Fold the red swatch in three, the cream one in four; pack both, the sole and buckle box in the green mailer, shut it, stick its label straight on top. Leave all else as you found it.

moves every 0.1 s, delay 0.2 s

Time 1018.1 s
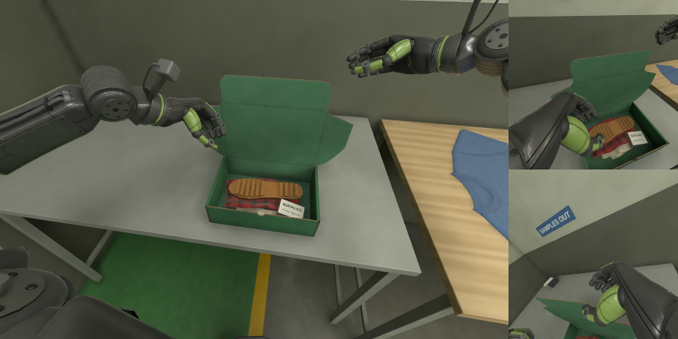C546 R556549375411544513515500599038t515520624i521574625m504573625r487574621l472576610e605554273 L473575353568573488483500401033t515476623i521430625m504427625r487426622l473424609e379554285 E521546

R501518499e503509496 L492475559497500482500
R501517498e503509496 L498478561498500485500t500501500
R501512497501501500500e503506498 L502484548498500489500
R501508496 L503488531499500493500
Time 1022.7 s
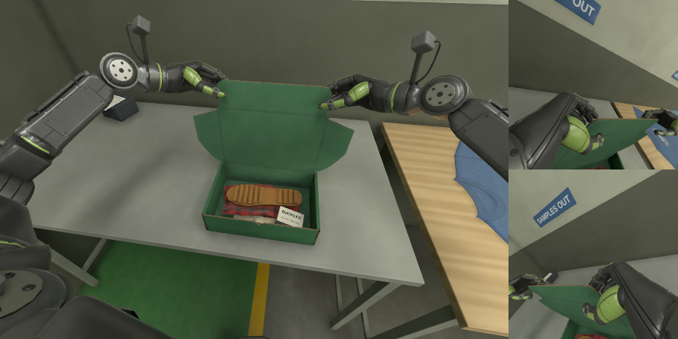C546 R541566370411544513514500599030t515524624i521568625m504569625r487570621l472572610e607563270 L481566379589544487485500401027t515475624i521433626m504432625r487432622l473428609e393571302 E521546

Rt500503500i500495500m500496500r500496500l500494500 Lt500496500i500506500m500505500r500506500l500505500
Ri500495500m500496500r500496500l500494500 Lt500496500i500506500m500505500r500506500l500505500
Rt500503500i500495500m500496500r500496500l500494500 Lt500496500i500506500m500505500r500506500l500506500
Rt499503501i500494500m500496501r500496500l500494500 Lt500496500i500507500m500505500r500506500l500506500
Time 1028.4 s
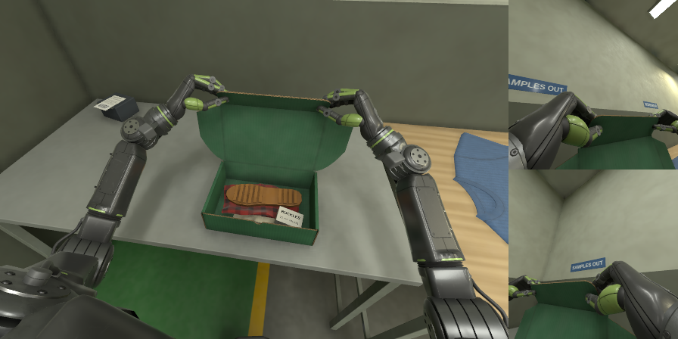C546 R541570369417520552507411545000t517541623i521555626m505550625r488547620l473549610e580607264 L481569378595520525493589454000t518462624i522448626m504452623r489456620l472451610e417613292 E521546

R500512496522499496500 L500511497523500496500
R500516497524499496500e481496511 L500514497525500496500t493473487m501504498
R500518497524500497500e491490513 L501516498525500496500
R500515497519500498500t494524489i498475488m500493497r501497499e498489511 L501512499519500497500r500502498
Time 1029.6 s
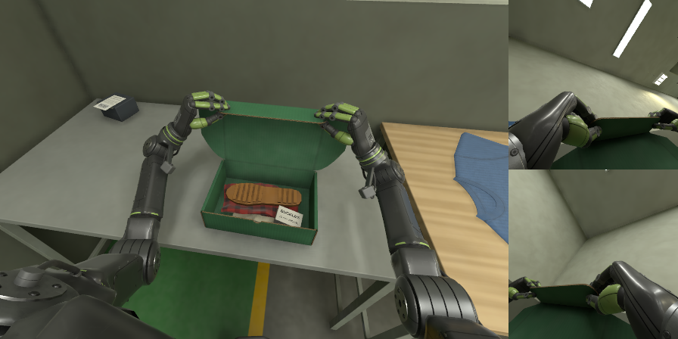C546 R541577368418499557500400498000t515540624i520553626m504552626r488550621l473549610e571603271 L481577377595499530500600502000t516463624i522450626m505451624r488453621l472451610e437618295 E521546

R500513497505499499500e501492505 L500511497505500499500t495473487i497520490r501506497
R500514497504499499500t497525488i499479490r501492496e503492505 L500511497505500499500
R500511498 L500508498
R501507498500500500500 Lt498472487i498517492r503510495
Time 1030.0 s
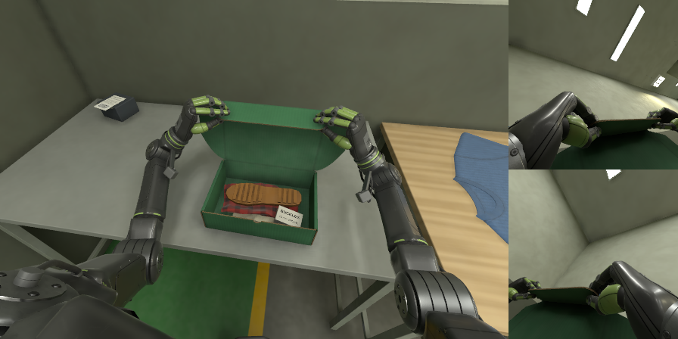C546 R541580367418495556499401489000t513539624i520551625m504553627r488554623l473549610e571601273 L480581376595495531502599510000t514464624i521452625m505450624r487449622l472451610e439618295 E521546

hold
R501505499498499500500
Rt500526488i499482491r502488494
Rt500520492i500486494m500493497r501491496 Lt499478492i499512495m500505498r501508496
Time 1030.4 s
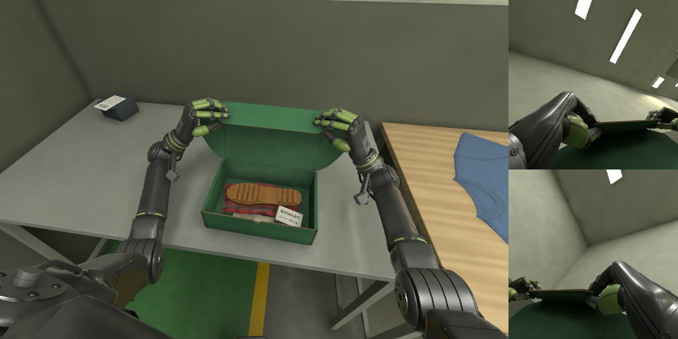C546 R541581367418494557499401488000t512539624i520550625m504553627r487554623l473549610e571601274 L481581376595495531502599511000t513464624i520453625m505450625r488449622l472451610e440618295 E521546

Rt500507498i500495498m500498499r500497499 Lt499492498i500504499m500502499r500503499
R500503498497499500500t500499500i498501500m500501500r500501500l500501500 L500500499498501501500t500501500i500499500m500499500r500499500l500499500
R500501497496500500500t500498500i496504501m500503500r500503500l500504500 L500498498497501501500t500502499i500496501m500496500r500497500l500496500
R500498496496500501500t500496500i498505500m501505500r500504500l500505500 L500496496t500504499i500492502m500495500r500495500l500495500
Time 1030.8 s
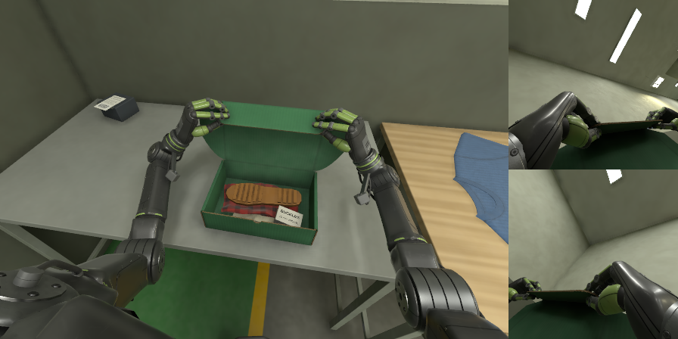C546 R541581367418495556498401490001t512537625i522551626m504555627r487557623l473550610e571601273 L480581376595496530501600510001t514467625i521453625m505449625r488447623l472451610e439618295 E521546

R500496496496499501500t501486499i499518500m500514499r499516500l499518501 L500495495497501500500t501512499i500479501m500484500r500487500l500480500
R500494496497499500500t502490499i499520499m501515498r500513498l500515500 L500495496497500500500t501510500i500476499r500490499
R500494496497500500500t502493500i499516497m500508498r501507498l500510499 L501495496497500501500t501504501i500479497m499490501r500491499l501488500
R500494496497500501500m500501499r501499499l501506499 L501494496497500501500i500484496r499495499l501496499
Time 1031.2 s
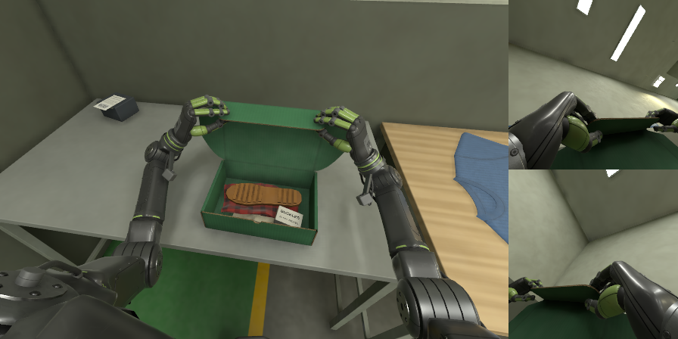C546 R541580366417498556499400494025t513527624i521568626m504567626r486569623l472564610e573604270 L480580375595497530501600506025t514476624i521435626m505436625r488437622l472434610e438619293 E521546

R500494496498500501500i500502498 L500494496t501497500i500494498
R500494496498500501500t501495500i500505499m500504500r500504500l500509500 L500495496498500500500t500504500i500500501m499494500r500493500l500493500
R500494496496500501500i501501501 L500494496496500500500i500504502m499493499r500494500
R500494496495500500500i501498502 L501494496495500501500t500505500i500504502m500495499l500495500
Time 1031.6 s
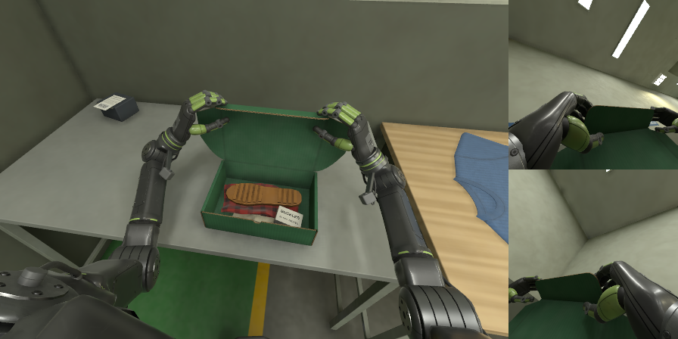C546 R540578365417499556500400499036t515523625i520577623m504571625r487571622l473573609e573607267 L480578374595500530500600501036t515476625i521423624m504429626r488429621l472427609e437620291 E521546

R501494495495500501500t500498500i501496502l500501500 L501494495495500501500i500503501m500499500
R501493495494500501500 L500493495494500501500
R500493495493500501500i500498500 L499493495493500501500e488500495
R503494493494500501500i500499500 L496494494494501501500
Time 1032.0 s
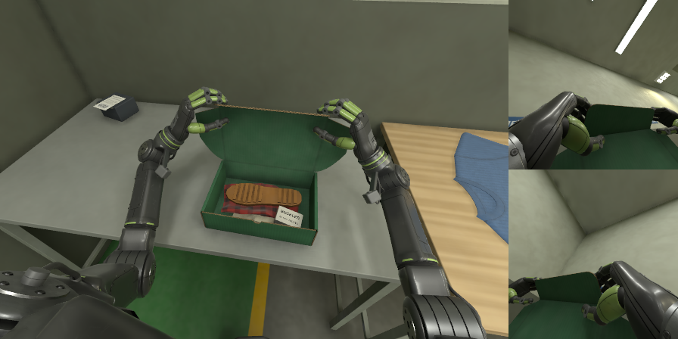C546 R540576363417504556501400508038t515521625i521574625m504573625r487574621l472576609e575609264 L480576372595504530499600492038t515480624i521426625m504426625r487426621l472424609e434621289 E521546

R515495486496500501500e516504486 L483495491496501501500
R528495479497500501500e523505481 L469495488497500501500
R533496475495500501500e524506476 L463494487495500501500
R532494475489501502500e523506473 L463494489489501502500
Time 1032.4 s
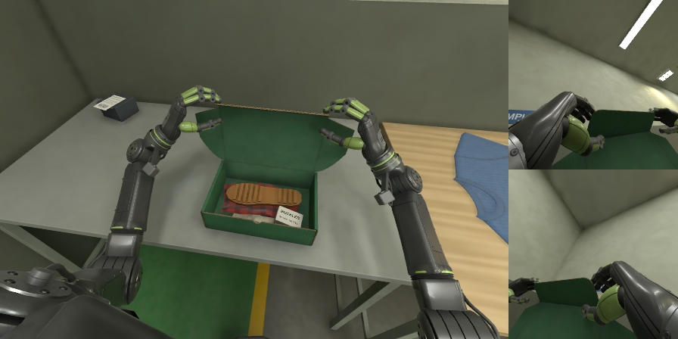C546 R546574358417507556502401515038t515520625i521573625m504573625r487574621l473576609e582611257 L472575369595507529497599486038t515480624i521426625m504426626r487426621l472424609e426621285 E521546

R525493481477501504500e535498469 L471492494477501504500
R516492487466501506500e555480469 L480491499465501506500
R511494492462502507500 L486493503462501506500
R511497495463502507500 L488495506464501505500
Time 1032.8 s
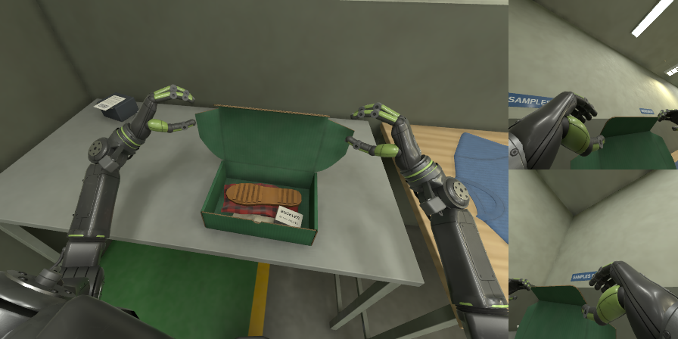C546 R558572350418524551508415552038t515520625i521573625m504573625r487574621l473576609e599609245 L458572367595524521490584447038t515480624i521426625m504426626r487426621l472424609e407613278 E521546

R514504504465504508500 L490502513465498504500e453445501
R518513514466506509500e533438503 L492510521465495503500
R518518519467507510500e519444511 L493515525466494503500
R518519521467507510500 L492517527467493503500e484447519
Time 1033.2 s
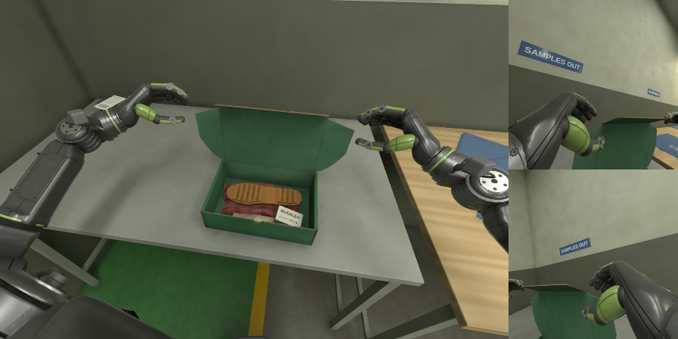C546 R563575352417537542520449584038t515520625i521573625m504573625r487574621l473576609e621583242 L454575373593536509489551414038t515480624i521426625m504426626r487426621l472424609e386590279 E521546

R519518520468507509500 L492516525468493503500e497464523
R516515517473506507500 L493513520473494503500e504482520
R511510512481504505500 L494508514481495502500
R506506505490502502500 L497504507490497501500
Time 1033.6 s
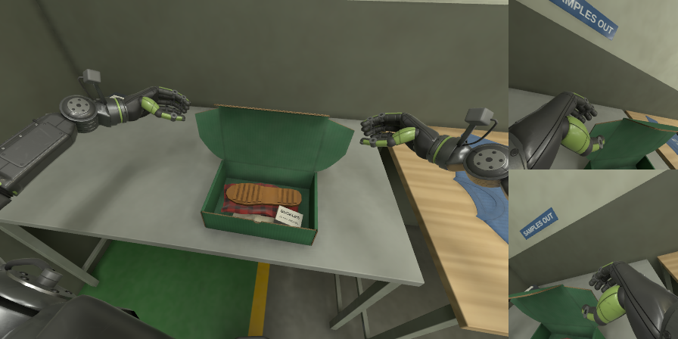C546 R570583361415542532533494594038t515520625i521573625m504573625r487574621l473576609e623563249 L451583383591542499496506400038t515480624i521426625m504426626r487426621l472424609e383575287 E521546

R502501500497501500500
hold
R499498498500500500500
hold
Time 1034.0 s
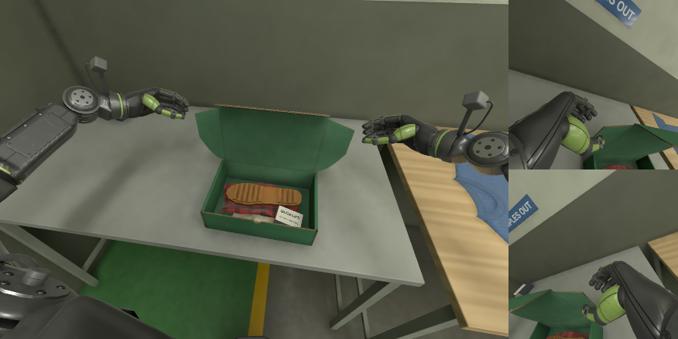C546 R572584363415543530535503594038t515520625i521573625m504573625r487574621l473576609e622560251 L450584385590543498499497400038t515480624i521426625m504426626r487426621l472424609e384573289 E521546

R500499499
hold
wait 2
Re498512501
Re497521500
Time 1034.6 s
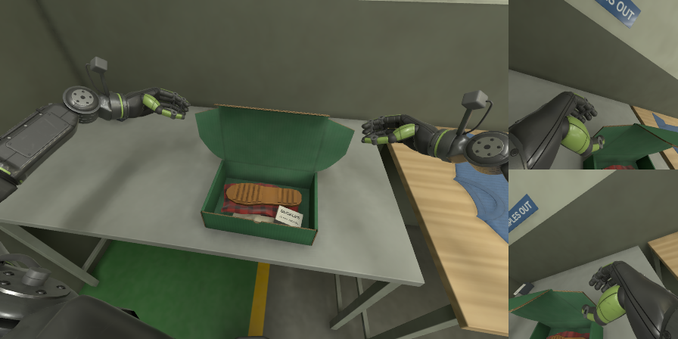C546 R572584363415543530535504594038t515520625i521573625m504573625r487574621l473576609e622560251 L450584385590543498499497400038t515480624i521426625m504426626r487426621l472424609e384573289 E521546

Re496522501
Re495523501
Re494523501
Re493523501
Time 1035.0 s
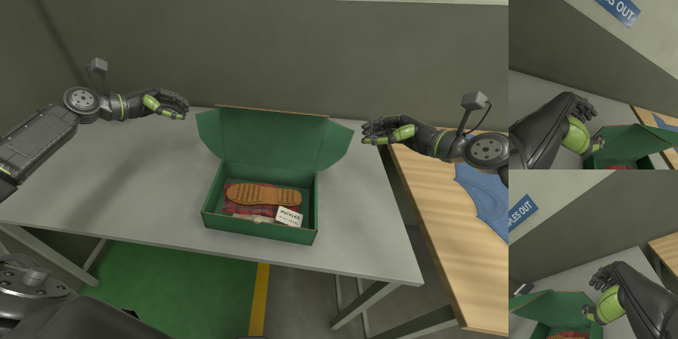C546 R572585363415543530535504594038t515520625i521573625m504573625r487574621l473576609e621570251 L450584385590543498499497400038t515480624i521426625m504426626r487426621l472424609e384574289 E521546

R500498499e491523502
R500498499e489524503
Re488524503
Re486524504
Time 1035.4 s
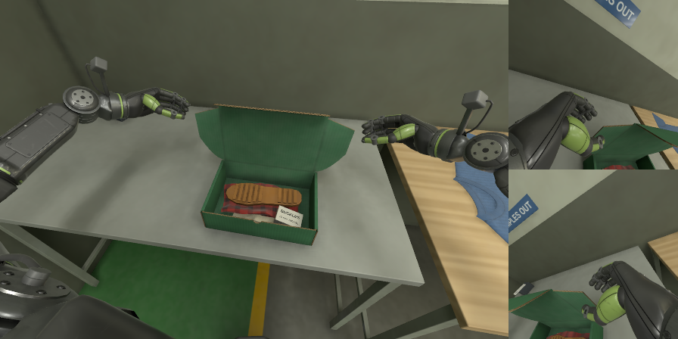C546 R572584363415543530535504594038t515520625i521573625m504573625r487574621l473576609e617580251 L450584385590543498499497400038t515480624i521426625m504426626r487426621l472424609e384573289 E521546

R501498499501500500500e484524505
Re482523506
Re486516505
R500499498
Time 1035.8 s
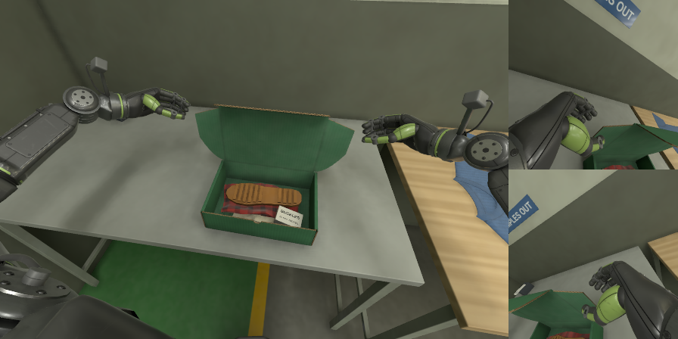C546 R572584363415543530535503594038t515520625i521573625m504573625r487574621l473576609e610590253 L450584385590543498499497400038t515480624i521426625m504426626r487426621l472424609e384573289 E521546

hold
hold
R497500500 L504500498
R493503502 L509503498
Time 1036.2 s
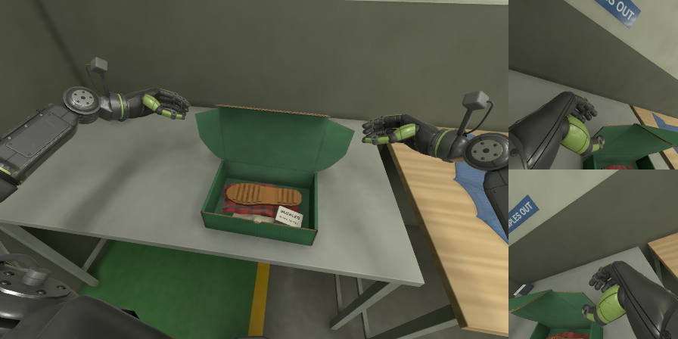C546 R572585362415543530535503594038t515520625i521573625m504573625r487574621l473576609e609592253 L450584385590543498499497400038t515480624i521426625m504426626r487426621l472424609e384573289 E521546

R486506504 L515506498
R482509505501500500500 L520508498
R479509506 L523510497501499500500
R480509505501500500500 L522509497
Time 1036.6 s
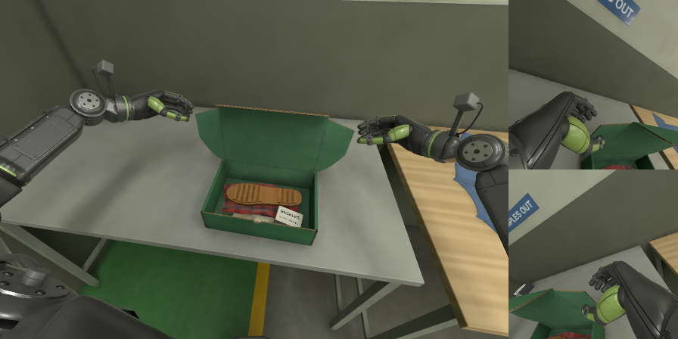C546 R567587364415543530535503594038t515520625i521573625m504573625r487574621l473576609e607593255 L455587385590543498499497400038t515480624i521426625m504426626r487426621l472424609e386576291 E521546

R485507503 L517506497
R490504502 L511503498
L505501498
hold
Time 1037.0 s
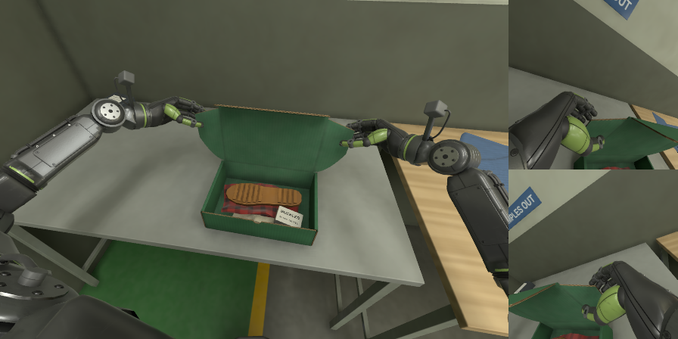C546 R559591367415543530534502594038t515520625i521573625m504573625r487574621l473576609e603596257 L463591384591542499500498400038t515480624i521426625m504426626r487426621l472424609e387578292 E521546

hold
Rt500505500i500496500m500495500r500495500l500496500 Lt500494500i500505500m500506500r500505500l500505500
hold
Rt500505500i500496500m500495500r500495500l500496500 Li500505500m500506500r500505500l500505500
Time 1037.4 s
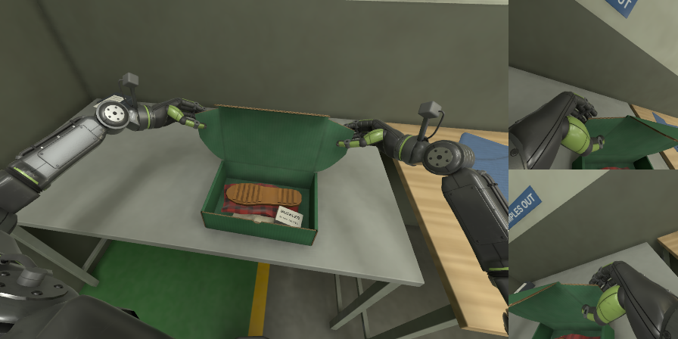C546 R559591367415543530535502594033t515523625i521571625m504571625r487571622l472574609e603596257 L464591384590543499500498400033t515477625i521429626m504429626r487429621l472427609e387578292 E521546

Rt500505500i500496500m500495500r500495500l500495500 Lt500495500i500506500m500506500r500505500l500505500
Rt500504500i500496500m500495500r500495500l500495500 Lt500496500i500505500m500506500r500505500l500505500
Rt500505500i500496500m500495500r500495500l500495500 Lt500496500i500506500m500506500r500505500l500505500
Rt500504500i500496500m500495500r500495500l500495500 Lt500496500i500506500m500506500r500505500l500505500
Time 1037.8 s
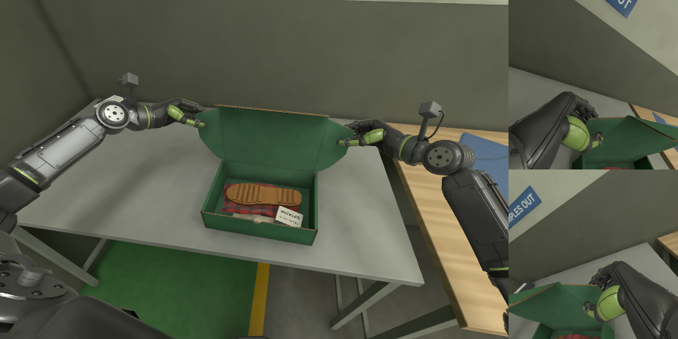C546 R559591367415543530535502594023t515528625i521567625m504565626r487566622l472568609e603596257 L464591384590543499500498400021t515472625i521435626m504436626r487434621l472432609e387578292 E521546

Rt500504500i500496500m500495500r500495500l500494500 Lt500496500i500506500m500506500r500505500l500505500
Rt500505500i500495500m500494500r500495500l500494500 Lt500495500i500506500m500506500r500505500l500505500
Rt500505500i500495500m500494500r500495500l500494500 Lt500495500i500506500m500506500r500505500l500505500
Rt500505500i500495500m500494500r500495500l500494500 Lt500495500i500506500m500506500r500505500l500505500
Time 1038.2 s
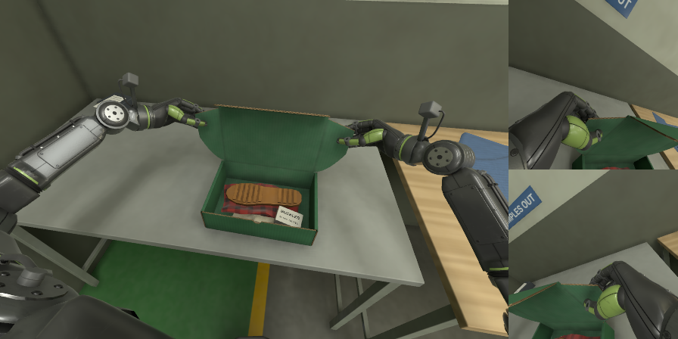C546 R559591367415543530535502594012t515533625i521562625m504559626r487560622l472562609e603596257 L464591384590543499500498400009t515467625i521442626m504443626r487441621l472438609e387578292 E521546

Rt500505500i500495500m500494500r500495500l500494500 Lt500495500i500506500r500505500l500505500
R500499498t499505500i500495500r500494500l500495500 Lt500496499i500503499m500502499r500509500l501509500
Rt499500500i500495500m500499499r500499500 Lt501486495i500507497m501504497
Rt500500499i500495500l501500499 Lt503477490i499511494m501506496r501504498
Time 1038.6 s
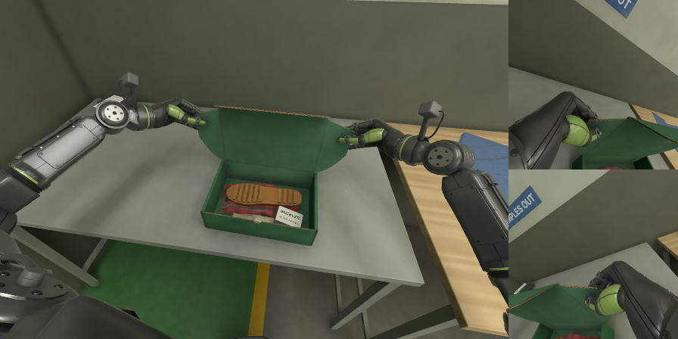C546 R559591367415543530535502594002t515537625i521556625m504553626r487554622l472555610e603596257 L463591384590543499500498400001t515464625i521448626m504448626r487446622l472445610e387578292 E521546

Rt501512496i500496498m500496498r501497499l501498499 Lt503473488m501506497r501505498l500502500
Rt502522492i499493496m500493497 Lt503472488i499510495m500507497
Rt503528488i499489494m501491496r501496498l500499500 Li500512495m500508497r501504498
Rm501491496r501495498 Lt503474489r501505498
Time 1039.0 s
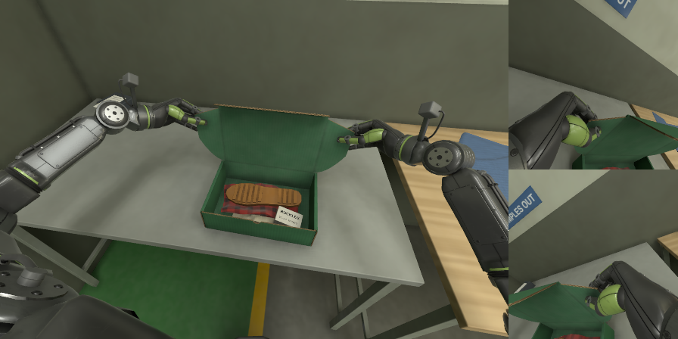C546 R559591367415543530534502594000t515540624i521553625m504553626r488554622l472553609e603596257 L464591384590543499499498400000t515462624i520449625m504449625r487448623l472450610e387578292 E521546

Rt502525489l500499500 Li499513494
Rr500496498
L501498498500500500500
Rl501498500
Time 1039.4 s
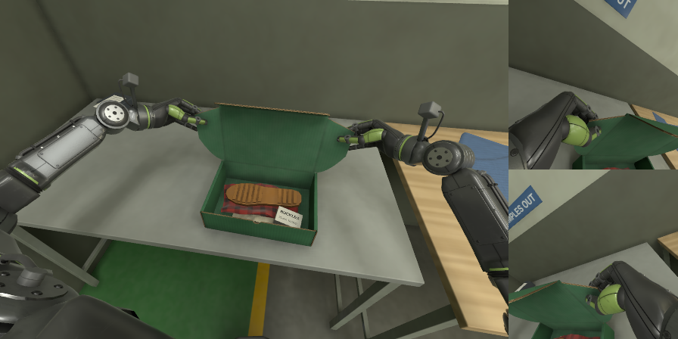C546 R559591367415543530534502594000t516540624i522552625m504553626r487553622l472553609e603596257 L464591384590543499499498400000t515462624i519450625m504449625r487449622l472451610e387578292 E521546

L500499498500499500500
R500499498500504500500 L500499498500496500500
R500499497500507500500 L500499497499493500500
R499499496500510500500 L500499496499490501500
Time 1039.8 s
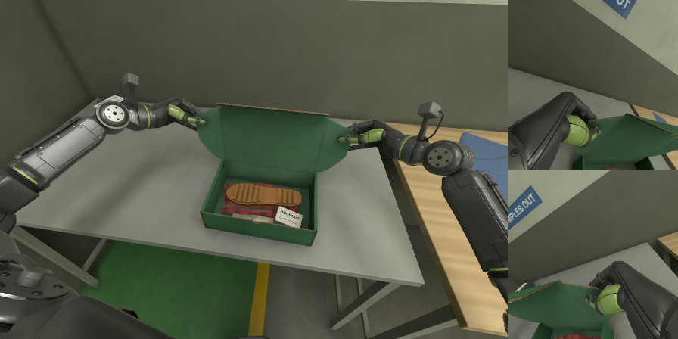C546 R559591367416543533538501593000t516540624i522552625m504553626r487553622l472552610e603596257 L464591384590543502503499400000t515462624i519450625m504449625r487449622l472451610e386577291 E521546

R499499496499512500500 L500500496500488501500
R499499496499512500500 L500500496500487500500t503474489i501512495m501507497r501506497
R499499496500512500500 L500500495499487500500
R499499496499513500500 L501500495499488500500e499505496
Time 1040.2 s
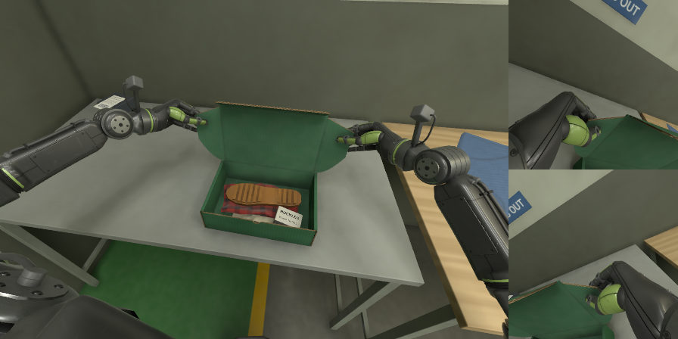C546 R558591366423544547553501585000t516540624i522552625m504553626r487554622l472553610e602599255 L464591384588544518520499402000t515462624i520450625m504449626r487448623l472450610e382569289 E521546

R499499496499513500500 L501500496499487501500e502517496
R498499494499516499500l502497499 L501501493499484502500e505527495
R496499490498523498500 L502501488498476503500e512539497
R495498488497526497500 L501500487498473503500i499511495r502508496l501502499
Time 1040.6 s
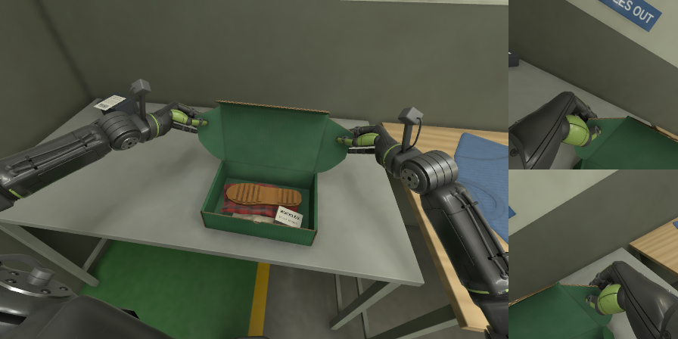C546 R557591365437546562570501571000t515540624i522552625m504553626r487554622l471553610e597605254 L464591382581547536540500408000t515462624i520450625m504449626r487447623l472450610e383574287 E521546

R497498491498521498500e476510509 L501500489498478503500
R500498495499513499500i499490496m500490495r501493497 L500500494498486502500
R502498497499507500500
hold
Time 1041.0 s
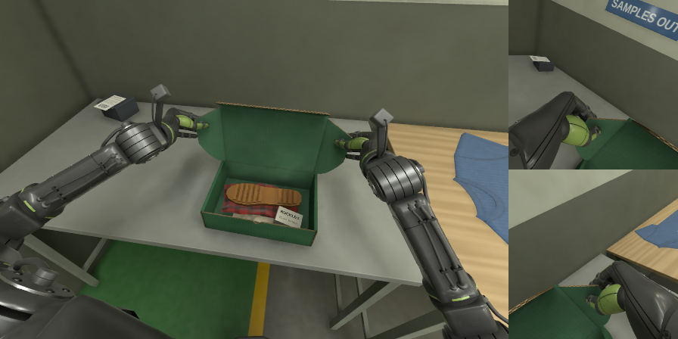C546 R556591362455549575586499552000t515539624i522552624m504553626r487556623l471553610e587610256 L465590379568549554562500422000t515462624i519450625m504448626r487445623l472452609e389587288 E521546

Rt503526489i498492496r502491496 L498501498
Lt503474489i501510496r502511495
R501499496499502499500 L499501497498497501500
R498499493498505499500e497498505 L501501493498493503500
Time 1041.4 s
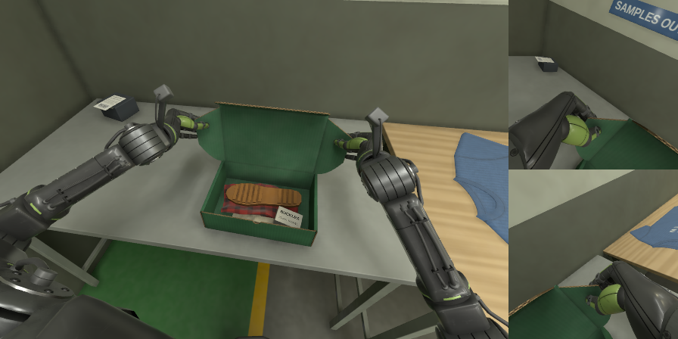C546 R556591362457549575587500550000t515539625i521552624m503553626r487556623l471553610e586610257 L465590379568549555563500422000t515462624i520450625m504448626r487445623l472452609e389587288 E521546

R493499489496509498500e496494510 L504501486497490504500
R487500484494513496500e491493514 L507502479496487506500i498508496m500509495r502511494
R482500480494512495500 L511503475496488507500
R480502481495506494500 L514504474496493507500
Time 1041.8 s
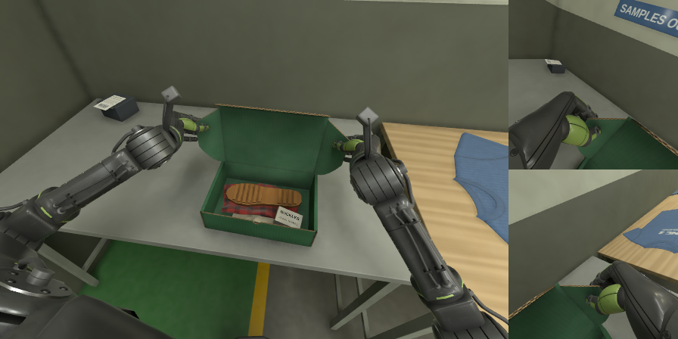C546 R552592357471555578593498537000t515541624i521553625m503554627r488556623l473551609e584609260 L466591373555555563574503433000t515461624i521449625m503448626r488446623l473452609e395592291 E521546

R478503483497502494500t503523490i500490496m502488494 L516506475498497507500t503476490i500511496r501508495
R477505485499500495500 L517508477500499506500
R479506487501500495500i499487494r500498499 L516509480501500505500t501477490i499514494r500502499
R482505491501499496500t500522490i498488495m500491494r499502501 L514508485501500504500i498514494m502507496r499497502
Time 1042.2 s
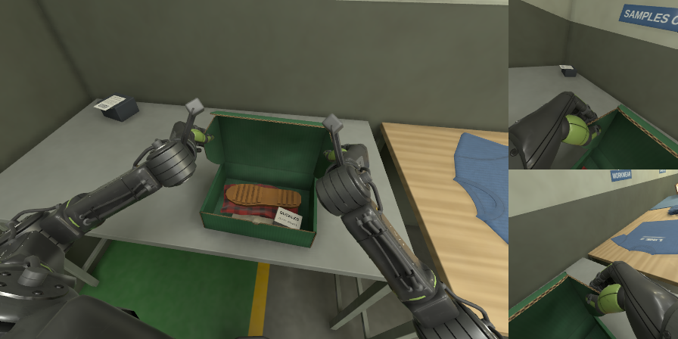C546 R545593351479559578594491532000t517541624i522555625m504552626r488548619l473550609e578610262 L471593364547559566577509437000t518460624i522446626m503449626r489453618l473452609e402598295 E521546

R486504494500498498500e496500502 L511506490
Lt497479490i500517493
Rt498520491m501489494
hold
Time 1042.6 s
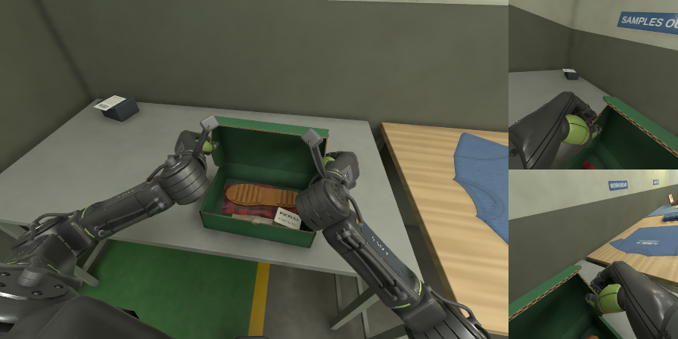C546 R542594348484558580595486529000t518543624i519558626m503553626r488550620l473550609e576611262 L473594361543558569578514439000t519458624i520443627m504449626r488450620l473452609e405601295 E521546

Lt496480491i500518493r500501500
R494502499499497500500 L506504496499502500500
R493504496501498500500 L506506494501501500500
R492508492503499500500t497519491i501484494r500499500 L505510490503500500500e498504494
R491513487506500499500 L504514485506499500500t495481491
